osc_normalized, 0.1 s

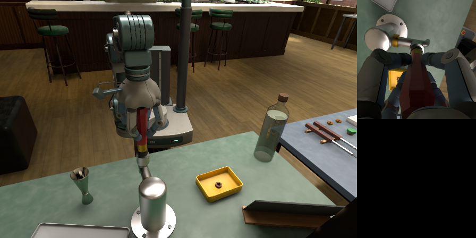R 489 -61 1195, 0 0 -100, -91 41 0, 31, tips 0 -24 158, 25 0 159, 0 25 159, -25 0 159. Base. Camera 987 -54 1556, -82 16 -55, 17 98 4

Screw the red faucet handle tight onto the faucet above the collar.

[0.000, 0.000, -0.003, 0.000, -0.001, -0.325, 0.82, 0.000, 0.040, -0.016, -0.062, 0.000, -0.029, 0.000, -0.063, -0.029, 0.058, 0.000, -0.028, 0.000, 0.000, 0.000]
